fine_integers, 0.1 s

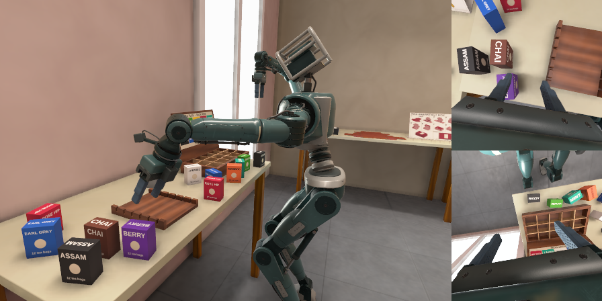R 298 -187 400, 0 0 -100, 0 100 0, 110. L 373 733 136, 45 8 -89, -10 -99 -14, 60. Base. Camera -45 1246 405, 34 -91 -22, -93 -36 2
29846,-18729,39978,-3,31410,17,11000,37341,73263,13611,-29445,1963,-6979,5979,0,0,0

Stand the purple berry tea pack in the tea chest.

29843,-18720,39987,-8,31408,18,11000,36932,76809,13292,-29609,-491,-7630,5979,24,-6,-2
